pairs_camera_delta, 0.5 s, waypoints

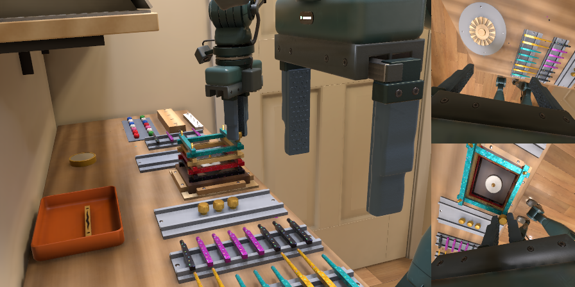R 39 -22 760, 6 95 32, 59 -29 75, 17. L 89 14 319, 5 95 32, -28 -29 91, 110. Base. Camera 322, -6 -95 -32

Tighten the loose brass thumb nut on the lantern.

R: position x=-1 y=+0 z=+1 rotation rx=+1.1 ry=+19.2 rz=+6.4 grip=+15 | L: position x=+0 y=+0 z=+0 | base forward=+0 left=+0 turn_left=+0.0
